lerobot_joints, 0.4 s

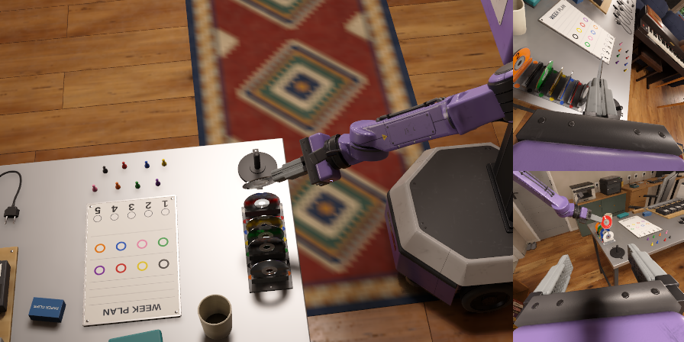R joints 130 59 38 121 34 -25 70, 479 -71 298, 29 92 -26, 95 -29 4, 94. L joints 134 49 12 108 -11 28 149, 618 346 166, 85 -7 -52, 14 -92 36, 1. Torso joints 771. Camera 693 1364 1602, -2 -58 -81, -100 9 -4
{"right_j1.pos": 129.9, "right_j2.pos": 58.5, "right_j3.pos": 38.2, "right_j4.pos": 120.6, "right_j5.pos": 33.7, "right_j6.pos": -25.2, "right_j7.pos": 69.8, "right_grip.pos": 100, "left_j1.pos": 133.7, "left_j2.pos": 48.9, "left_j3.pos": 11.6, "left_j4.pos": 107.9, "left_j5.pos": -11.4, "left_j6.pos": 27.6, "left_j7.pos": 149.1, "left_grip.pos": 1, "t1.pos": 770.6}

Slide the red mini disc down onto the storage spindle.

{"right_j1.pos": 129.9, "right_j2.pos": 58.5, "right_j3.pos": 38.1, "right_j4.pos": 120.6, "right_j5.pos": 33.6, "right_j6.pos": -25.2, "right_j7.pos": 69.8, "right_grip.pos": 100, "left_j1.pos": 122.3, "left_j2.pos": 57.0, "left_j3.pos": 27.5, "left_j4.pos": 111.6, "left_j5.pos": -14.5, "left_j6.pos": 38.4, "left_j7.pos": 154.9, "left_grip.pos": 0, "t1.pos": 770.8}
